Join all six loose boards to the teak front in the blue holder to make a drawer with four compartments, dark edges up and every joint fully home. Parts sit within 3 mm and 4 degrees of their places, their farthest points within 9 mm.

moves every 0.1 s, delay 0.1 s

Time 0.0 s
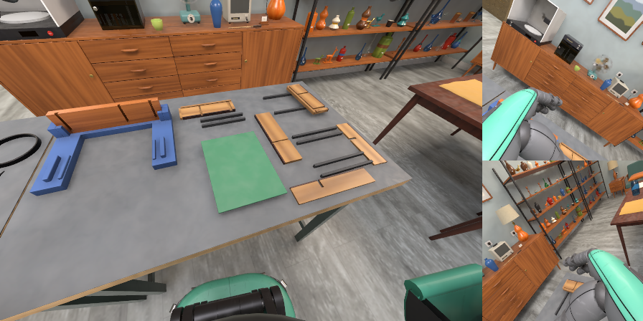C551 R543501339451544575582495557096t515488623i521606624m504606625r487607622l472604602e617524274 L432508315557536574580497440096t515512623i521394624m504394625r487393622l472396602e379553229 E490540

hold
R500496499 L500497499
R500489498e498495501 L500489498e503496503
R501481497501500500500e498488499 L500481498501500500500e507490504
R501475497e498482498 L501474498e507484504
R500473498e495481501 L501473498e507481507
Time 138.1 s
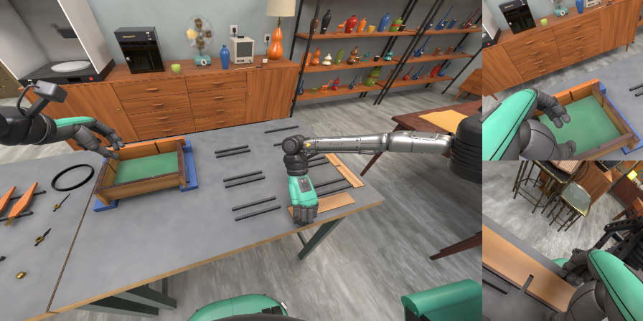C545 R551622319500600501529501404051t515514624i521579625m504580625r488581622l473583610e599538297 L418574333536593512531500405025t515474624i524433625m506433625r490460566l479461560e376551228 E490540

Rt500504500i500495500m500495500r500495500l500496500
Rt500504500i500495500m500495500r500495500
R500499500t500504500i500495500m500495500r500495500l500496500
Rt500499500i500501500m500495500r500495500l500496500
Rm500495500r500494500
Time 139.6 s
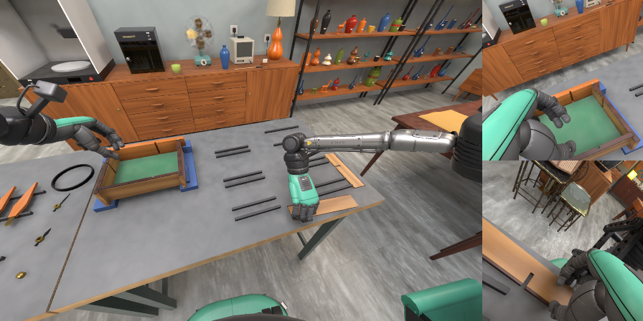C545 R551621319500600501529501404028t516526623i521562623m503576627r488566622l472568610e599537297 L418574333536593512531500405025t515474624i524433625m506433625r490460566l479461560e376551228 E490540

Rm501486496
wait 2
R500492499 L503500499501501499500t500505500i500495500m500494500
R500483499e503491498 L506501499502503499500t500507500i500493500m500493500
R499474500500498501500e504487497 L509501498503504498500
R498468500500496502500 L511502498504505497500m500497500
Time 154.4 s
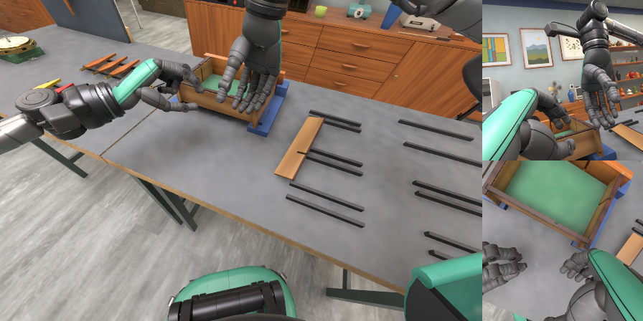C554 R498546320459574447534567567069t515504625i521589626m504589625r488589622l473588609e586516298 L479551326582554521470571436021t515471624i524435626m506435625r490460566l479461559e380545237 E490540

hold
hold
hold
L500501500
hold
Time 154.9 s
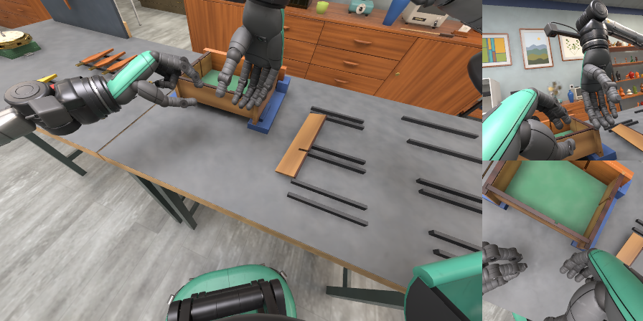C554 R498545320459574447534567567069t515504625i521589626m504589625r488589622l473588609e586515298 L479549326582554521470571436021t515471624i524435626m506435625r490460566l479461559e379544237 E490540

hold
E494497
E473484
E441465
E411448
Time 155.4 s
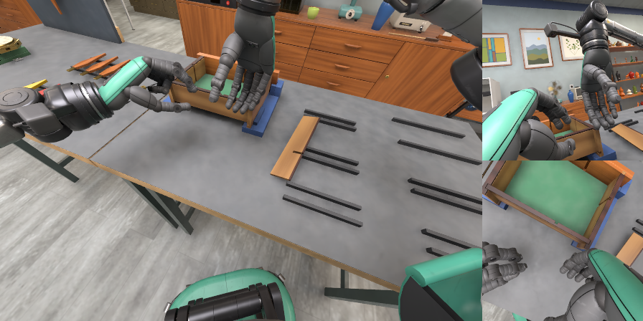C552 R493546319462574444530567568069t515504625i521589626m504589625r488589622l473588609e582516302 L474550324580554526474571434021t515471624i524435626m506435625r490460566l479461559e379545229 E486538

E396439
E403443
E429458
hold
hold
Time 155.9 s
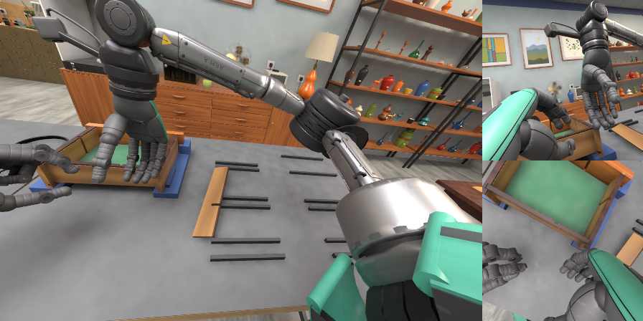C533 R455553303491574433496567574069t515504625i521589626m504589625r488589622l473588609e542523328 L435557299560554559506571430021t515471624i524435626m506435625r490460566l479461559e392551172 E460522

hold
hold
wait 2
R501499501 L501499501500501500500
R504493508500499500500 L505494504500504501500e497500508
R508485517501498500500 L509489508500507503500e496502516
